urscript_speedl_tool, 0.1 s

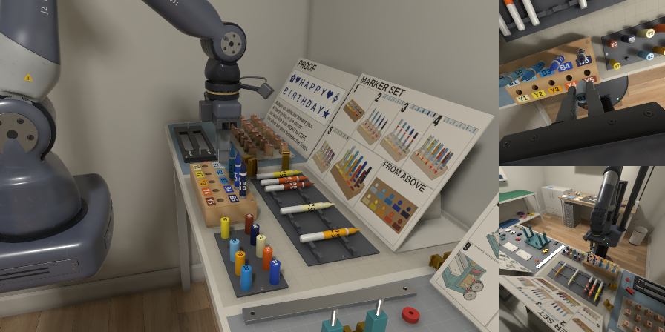R -50 294 717, -2 100 -2, 29 -1 -96, 16. Base. Camera 441, 1 41 91, 100 -2 0

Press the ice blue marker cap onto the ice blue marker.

speedl(in_tool([0.021, -0.223, -0.097, 0.00, 0.00, 0.00]), a=5)
rq_move(255)
set_base([0.000, 0.000, 0.00])
